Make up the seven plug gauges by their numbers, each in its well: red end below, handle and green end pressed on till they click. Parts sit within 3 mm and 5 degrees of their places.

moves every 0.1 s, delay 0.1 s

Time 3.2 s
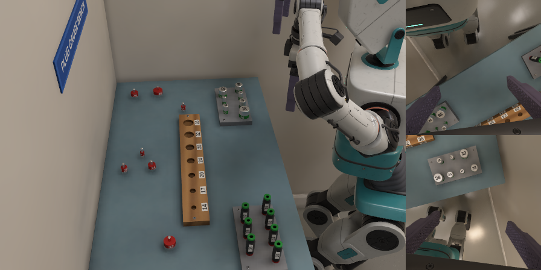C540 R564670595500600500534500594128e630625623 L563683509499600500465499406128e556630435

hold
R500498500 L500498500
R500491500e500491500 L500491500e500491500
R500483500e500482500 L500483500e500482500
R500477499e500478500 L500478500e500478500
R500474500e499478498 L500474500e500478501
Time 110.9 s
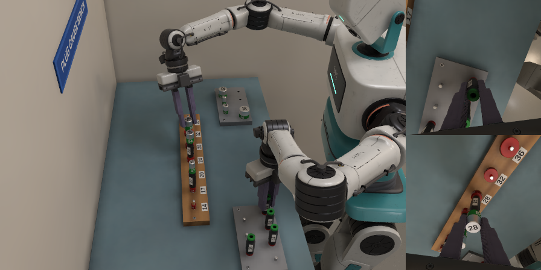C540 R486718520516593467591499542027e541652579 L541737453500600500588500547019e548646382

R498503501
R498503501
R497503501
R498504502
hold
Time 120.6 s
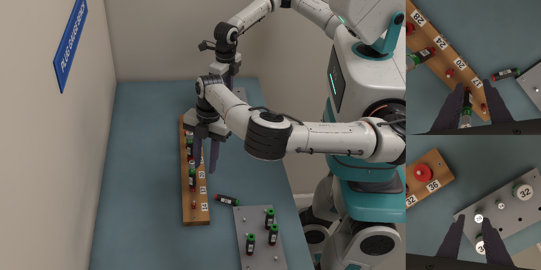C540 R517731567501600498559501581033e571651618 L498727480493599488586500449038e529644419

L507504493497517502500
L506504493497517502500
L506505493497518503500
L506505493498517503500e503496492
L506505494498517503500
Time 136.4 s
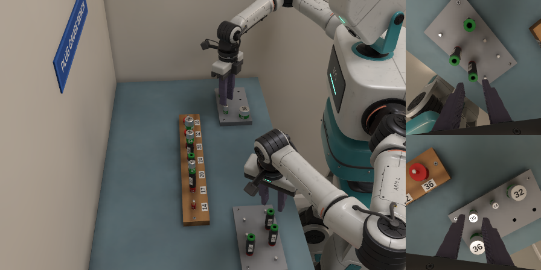C540 R519731569500600500558500582033e573651619 L543722441513597522415500553035e574657362

R500508500
R500516500
R500519500
R500519500
R500515500
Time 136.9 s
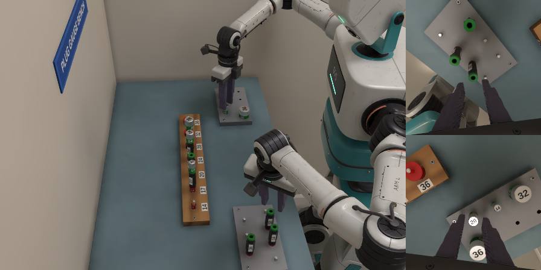C540 R519736569500600500558500582033e573653619 L543722441514597522415500553035e574657363

R500509500
R499504500
hold
hold
R501500500500500500476
hold
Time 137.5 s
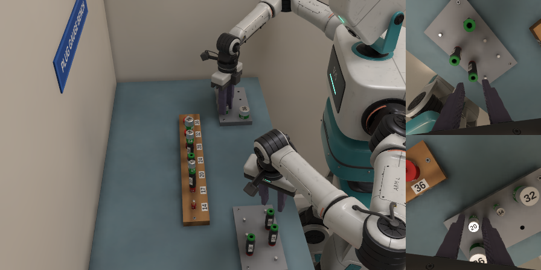C540 R519741569500600500558500582033e572655619 L543722441513597522415500553035e574657363

R500500500
hold
hold
R500496500
R500492500
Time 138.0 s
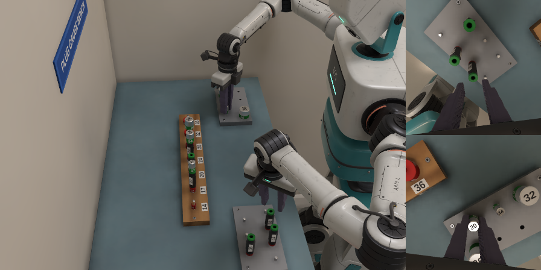C540 R519741569500600500558500582019e572655619 L543722441513597522415500553035e574657363

R500488500
R499484497
R497481487
R495479474
R493477462e476487480
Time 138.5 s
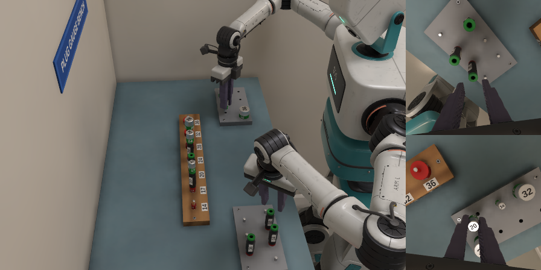C540 R518733565500600500558500582019e571653618 L543722441513597522415500553035e574657363

R493477455e472485474
R492478452e472486471
R491480450e472487467
R490482450e473489464
R488483450e475490461
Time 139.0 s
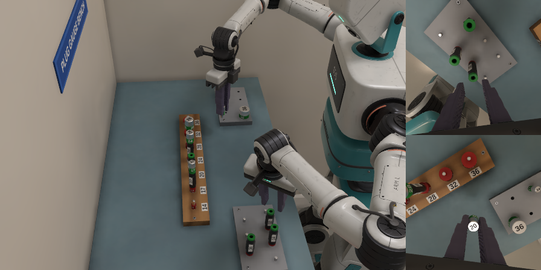C540 R513721539500600501558499582019e556645603 L543722441513597522415500553035e573656363

R486485450
R484487451
R482489451
R479491452
R475494453
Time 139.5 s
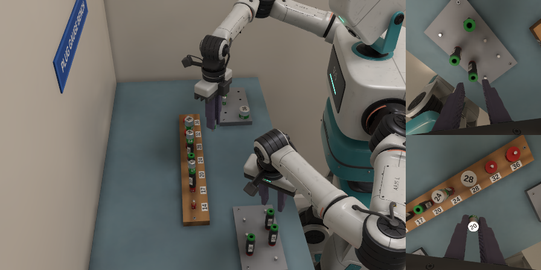C540 R504713512501600501558499582019e543642579 L543722441513597522415500553035e573657363

R473497456
R474499463
R475500471
R481501481
R488501489
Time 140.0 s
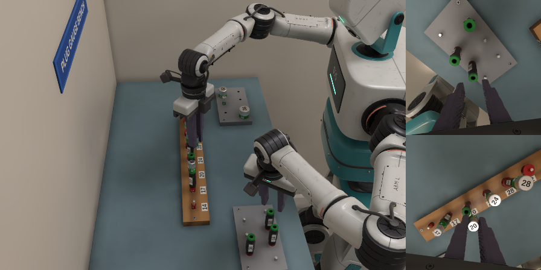C540 R491712491501600500558499582019e538645550 L543723441513597522415500553035e573657363

R494501496
hold
hold
hold
R499504501 L499511499
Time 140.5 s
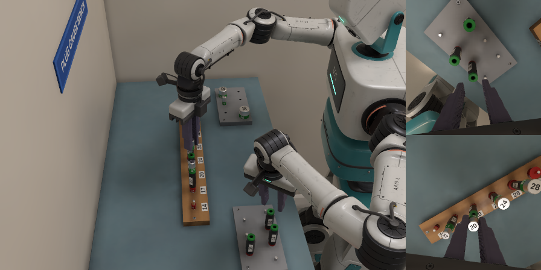C540 R489713489500600500558500582019e539646545 L543722441513597522415500553035e574657363

R499508502 L498521499
R499508502 L499525499
R500506500 L499525500
R500506499 L500520500
R500508500 L500513500500500500475
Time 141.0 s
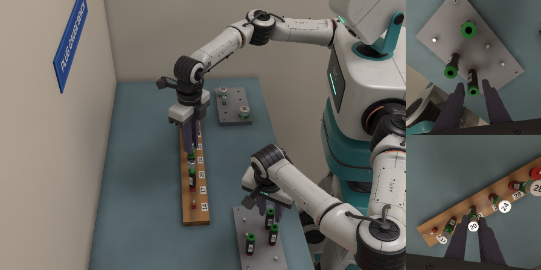C540 R488716490500600500558500582019e538648546 L542734441514597522415500553035e573659363

R500509501 L500506500
R500509501
R500510500
R500513500
R499517501
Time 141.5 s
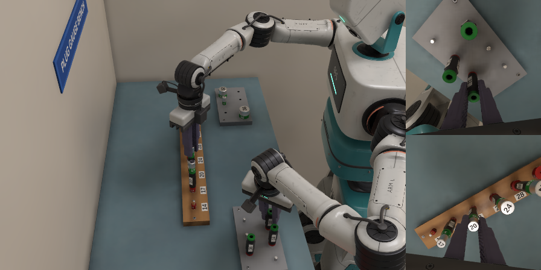C540 R489719489500600500558500582019e538649546 L542736441514597522415500553019e572660363

R499520501
R499521501500500499500
hold
hold
hold
R500510501
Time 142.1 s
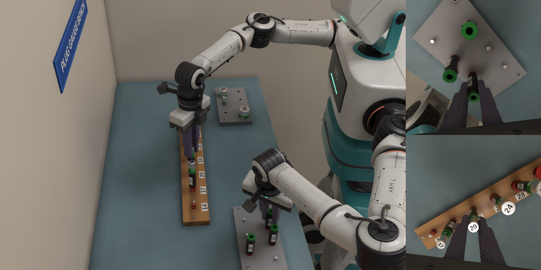C540 R489720489500600500558501581019e538650546 L542736441513597522415499553019e572660363

R500503501500500499512
R500501501
hold
hold
R499499500
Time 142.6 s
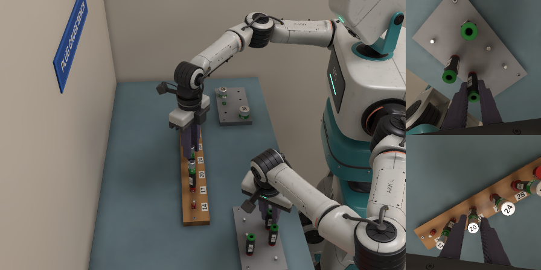C540 R489720490500600500558500581031e538650546 L542736441514597522415500553019e572660363

R499495500 L500496500
R500489499 L500492500
R501482500 L500487500
R503478502500500500514 L499483502
R513481513499500499500 L494481512500498500500
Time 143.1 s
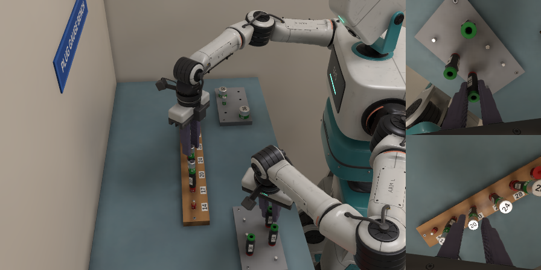C540 R488716490500600500558500582031e538648546 L542733441514597522415500553019e573659363

R524486525499500498500e502484542 L489481524500495500500
R526491538498500497500 L484481535500494500500
R525496546498500497500 L482481542500493500500e460485526
R520501549498500497500 L481482545500492500500
R517504551498500496500 L481484545500493500500
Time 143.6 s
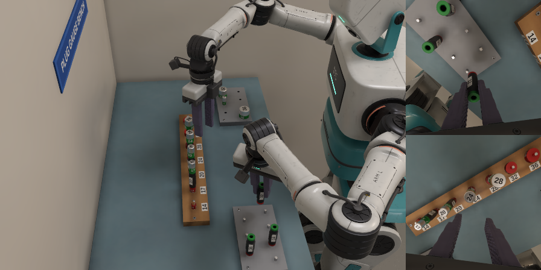C540 R499708505503600497558501582045e540641569 L535722456512597523411500545019e558654371

R514506552498500495500 L480486545501493500500
R512508551498500496500 L480487545501492500500
R511510551499500497500e520506540 L479488546500492501500
R510510551499500496500e522507537 L479490546500493501500
R508511551498500496500e522508533 L478492545501493501500
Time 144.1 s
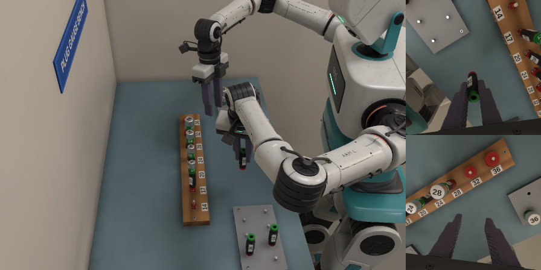C540 R507712533508599493558501581045e550645595 L525714481509597524405501531019e539648393

R508513551498500497500 L477493545501492501500
R508513550499500497500 L476494545500492501500
R507514550499500497500 L476496545500493501500
R507515550499500497500 L475499545501493501500
R507516550499500497500 L473502544501492501500
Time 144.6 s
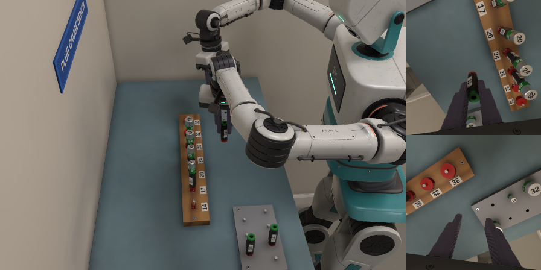C540 R512719562514598489558501581045e564650612 L512711507505597525402501518019e529645418

R507516549498500497500 L471505542501492501500
R509516548498500497500 L470509540500492501500
R508514542499500497500e513504509 L469514537500492501500
R507512533 L468519533501493501500
R505508522500500499500 L471521524501494501500
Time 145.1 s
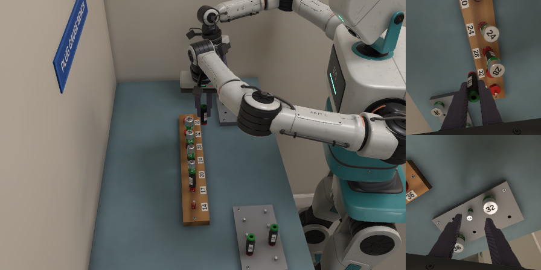C540 R516728588520597485558501581045e574655620 L497714531502597525400501503019e528648445

R503506513 L476520516500495501500
R501503506 L483516509500496501500
L490511503
L494505500
L498502499500500501500
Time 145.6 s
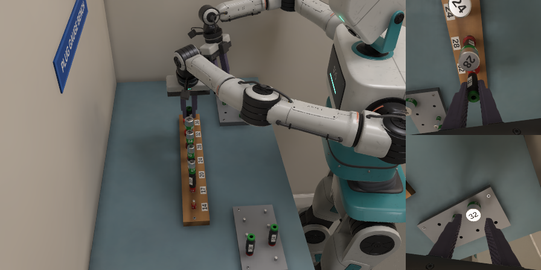C540 R518730595521597485558500581045e577657622 L486723539499597526400501494019e531656461

hold
hold
hold
hold
R500507500 L500503500
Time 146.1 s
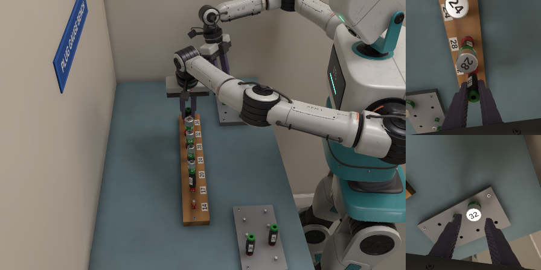C540 R518730595521597485558500581045e576657622 L486724539498597526400500494019e531656461

R500515500 L500507501
R500519500 L500508501
R500519500 L500507500
R500515500 L500507500
R500510500500500500475 L500508500
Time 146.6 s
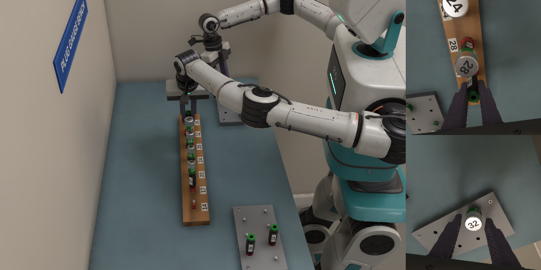C540 R518739595521597485558500581045e576659621 L486727540498597526400500494019e531658461

L500509500
R500501500 L500509500
L500508500
L500510500
L500513499
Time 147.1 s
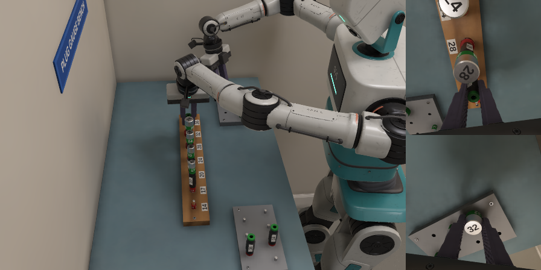C540 R518741595521597485558500582031e575660621 L486730540498597526400500494019e531660461

L500515499
hold
hold
L500508500
L500503500499500500512
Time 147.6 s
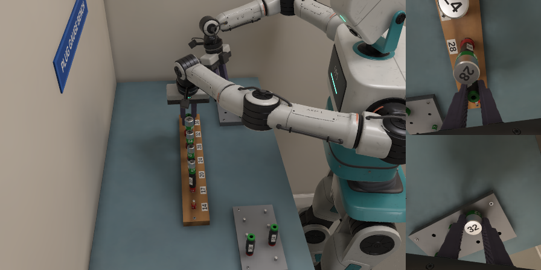C540 R518741595521597485558500581031e575660621 L486730540498596526400500494019e531660462

L500501500
hold
hold
L500499500
R500496500 L500493500
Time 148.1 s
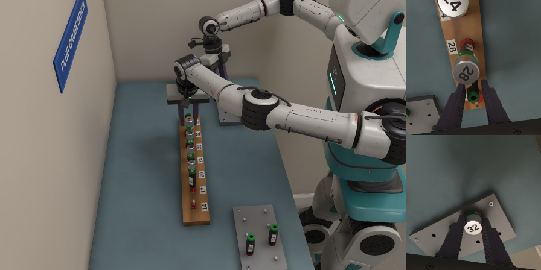C540 R518741595521597485558500582031e575660621 L486731540498597525400500494031e531660462

R500492500 L500485500
R500487500 L500476500
R499484499 L502470499500501500503
R495479492 L512468495499507500500
R491475483 L523469489498513500500
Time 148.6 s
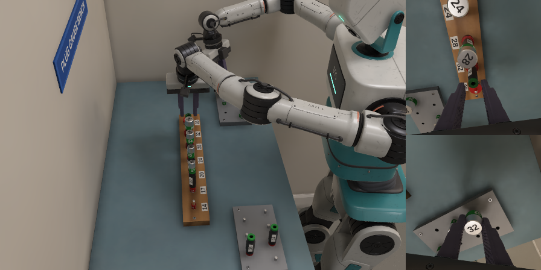C540 R518735594521597485558500581031e576659622 L487719539499597525400499496031e531654461

R486473473e482488488 L529473478498516500500
R482473466e476488483 L531480468497518499500
R479475462e475489480 L529487461497518499500
R478478461e474489477 L527493457497518500500
R478481460 L526499454497519500500
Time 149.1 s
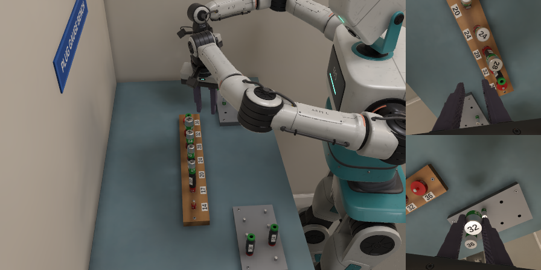C540 R508720577521597485558500582031e566653614 L502707523505598520404499528034e528645443

R478484459 L524502454497519500500
R477486458 L522503454497518500500
R478488458 L522505453497518500500
R478491458 L521507453497518501500
R478494459 L520508453497519501500
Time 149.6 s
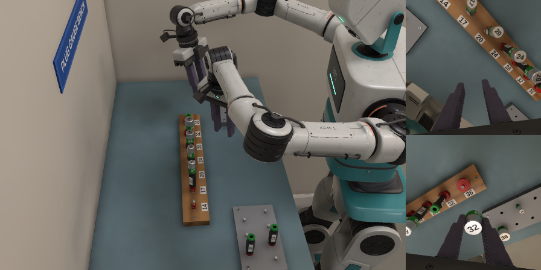C540 R496713554522596485558499582031e551649597 L514709498508599513420499560034e529644419

R481497465 L519509453497519501500e513502461
R485499472 L519509453498518501500e516501461
R489500481 L519509453498518501500e518504462
R494501489 L519510453498518502500
R497501495 L518510454498518502500
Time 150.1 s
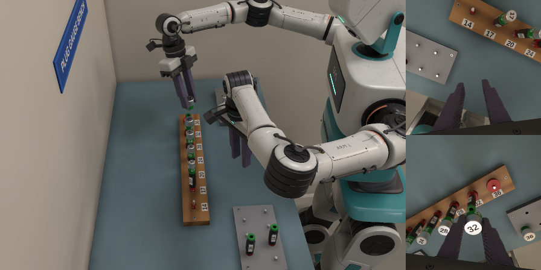C540 R487712538522597485558500582031e542649579 L525713471507600506446499584034e537646396

L518510455498518502500
L518511455498518502500
L518511454498518502500
L518510455499518502500
L519510457499517502500
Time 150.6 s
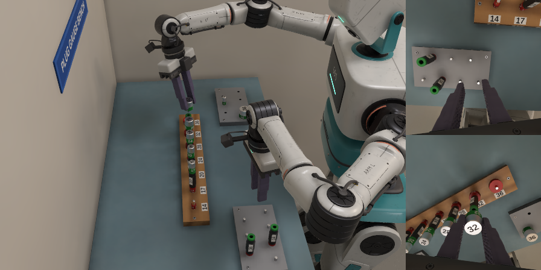C540 R486712538521597485558500581031e541650577 L535719446504600501478499598034e554652375

L518509461499516502500
L515507467499514502500
L510504477499509502500
L506502487499505501500
L503501495
